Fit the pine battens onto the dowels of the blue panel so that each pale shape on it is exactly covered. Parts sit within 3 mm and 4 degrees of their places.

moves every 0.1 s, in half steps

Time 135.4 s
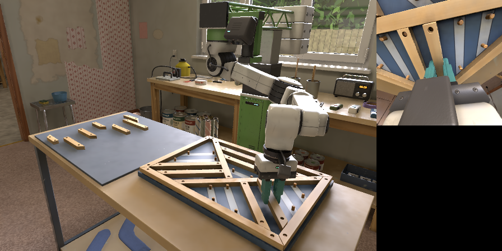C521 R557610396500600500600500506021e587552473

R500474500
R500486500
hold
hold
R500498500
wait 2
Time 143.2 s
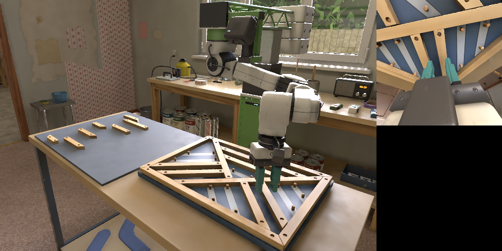C521 R553603402500600495600500507031e593549477

R424482598502490501500
R415498609503488500500
R417500610503486500500
R417500610502484501500e499520504
R417500610502484501500e496514499
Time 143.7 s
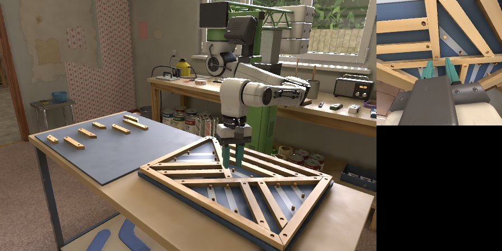C521 R533600429501600495598500519031e597553481

R417498610503484500500e489494488
R417500610504482501500e478486480
R415500609503482503500e469494475
R414500610503482503500e458482466
R414500610502480501500e446480459
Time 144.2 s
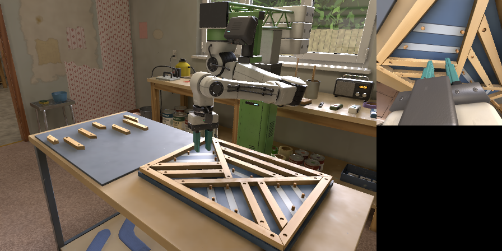C521 R511600457501600497594500534031e591551476

R417500610503480500500e428494455
R417500610504480501500
R417498610503480503500e404512456
R417498610502480501500e390482452
R418500608502482501500e372478458
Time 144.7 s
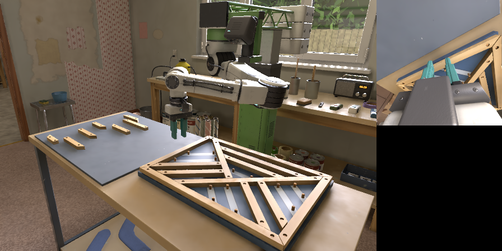C521 R489600486501600498586500550031e567549464

R416500607502482501500e363494466
R416500607502480501500
R418500608502482501500
R418498608502482501500
R418498608502484501500
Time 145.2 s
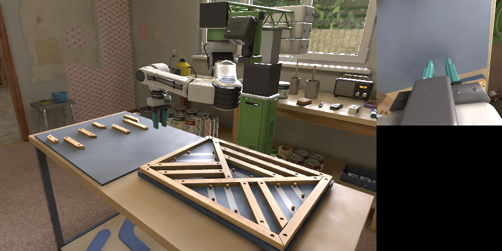C521 R467600514501600499577500564031e527551460

R418500608502484501500e346504535
R418500606502486501500e354500547
R420500603502488501500e367502557
R430500593502490501500e387504561
R443500577502492501500e413498551
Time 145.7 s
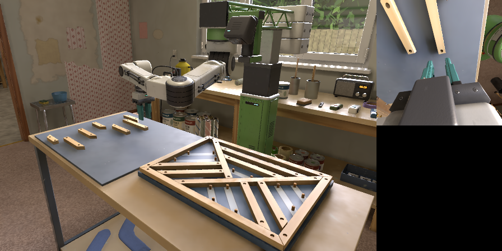C521 R448600540501600500570500572031e490551473

R458498556e439498541
R470498537500498503500
R485498519
hold
R500500500500500500500
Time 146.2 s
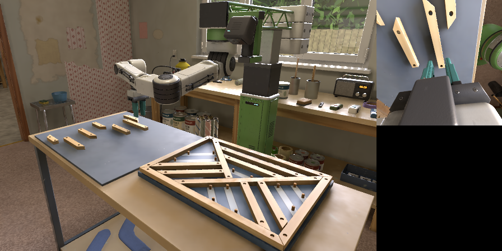C521 R440600551500600500567500574031e481551479

R500500500
R499502502500500500505
R488510511
R477524522
R470546527
